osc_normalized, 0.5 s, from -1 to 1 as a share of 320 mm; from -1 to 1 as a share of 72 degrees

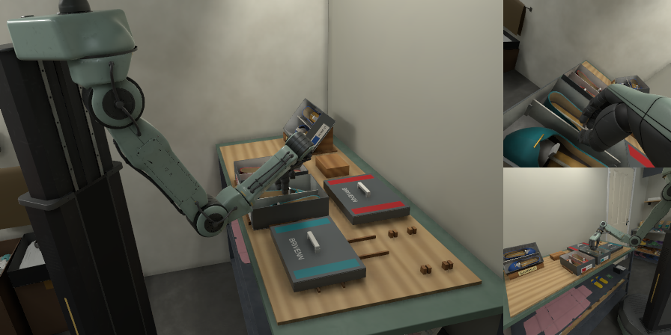R 274 513 108, -6 11 -99, -58 80 13, 12, tips 19 40 149, 31 71 150, 9 71 150, -13 48 80. Base. Camera 732 -659 767, -40 82 -41, 91 41 -7

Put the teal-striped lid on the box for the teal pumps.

[0.010, -0.014, 0.028, 0.000, -0.001, -0.028, 0.78, 0.000, 0.000, 0.000, 0.000, 0.003, 0.000, 0.000, 0.003, 0.000, 0.000, 0.000, 0.000, 0.000, 0.000, 0.000]
